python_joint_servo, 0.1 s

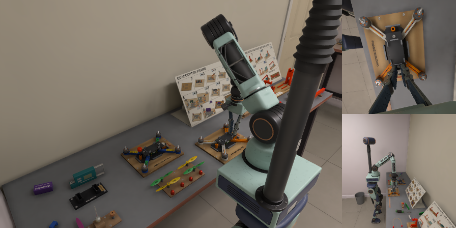R joints 1 48 -46 121 59 38 -6, 346 -260 65, 0 0 -100, 99 13 0, 14. Torso joints 430. Base. Camera -277 664 833, 66 -54 -53, -64 -77 -1
arm.servo_j([0.020, 0.834, -0.801, 2.105, 1.037, 0.666, -0.107])
arm.gripper.move(0.014)
torso.move(0.430)
base.move(0.000, 0.000, 0.000)

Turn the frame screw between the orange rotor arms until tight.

arm.servo_j([0.019, 0.834, -0.801, 2.103, 1.035, 0.667, -0.173])
arm.gripper.move(0.007)
